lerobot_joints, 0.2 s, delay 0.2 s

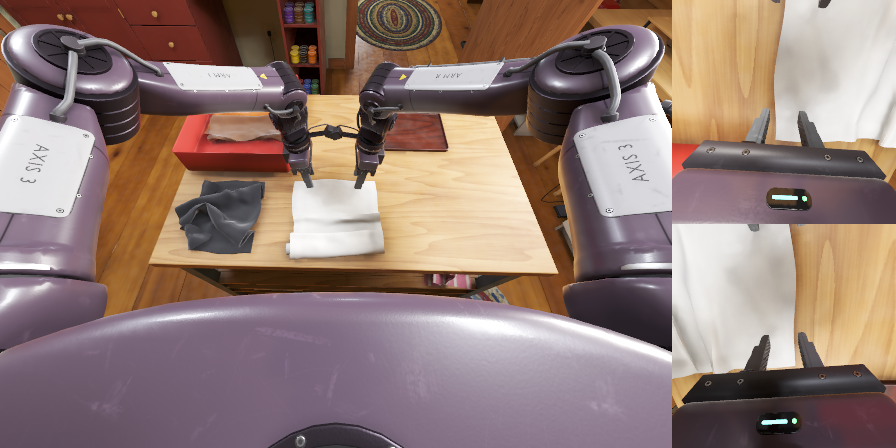R joints 96 12 -123 68 -56 24 61, 547 -65 34, -6 14 -99, 100 0 -6, 40. L joints 96 13 -124 68 -56 25 60, 552 77 34, -6 -14 -99, -100 0 6, 40. Torso joints 708. Base. Head 0 63. Camera 101 0 602, 46 0 -89, 0 -100 0
{"right_j1.pos": 96.0, "right_j2.pos": 12.4, "right_j3.pos": -123.4, "right_j4.pos": 68.4, "right_j5.pos": -56.3, "right_j6.pos": 24.5, "right_j7.pos": 60.7, "right_grip.pos": 36, "left_j1.pos": 96.2, "left_j2.pos": 13.2, "left_j3.pos": -124.4, "left_j4.pos": 67.8, "left_j5.pos": -55.8, "left_j6.pos": 25.3, "left_j7.pos": 59.7, "left_grip.pos": 36, "t1.pos": 708.3, "forward.pos": 0.0, "left.pos": 0.0, "turn_left.pos": 0.0, "pan.pos": 0.0, "tilt.pos": 63.0}

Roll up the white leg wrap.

{"right_j1.pos": 94.2, "right_j2.pos": 11.8, "right_j3.pos": -123.9, "right_j4.pos": 66.9, "right_j5.pos": -55.2, "right_j6.pos": 23.8, "right_j7.pos": 60.2, "right_grip.pos": 36, "left_j1.pos": 94.3, "left_j2.pos": 12.5, "left_j3.pos": -124.8, "left_j4.pos": 66.1, "left_j5.pos": -54.7, "left_j6.pos": 24.6, "left_j7.pos": 59.2, "left_grip.pos": 36, "t1.pos": 708.3, "forward.pos": 0.0, "left.pos": 0.0, "turn_left.pos": 0.0, "pan.pos": 0.0, "tilt.pos": 63.0}
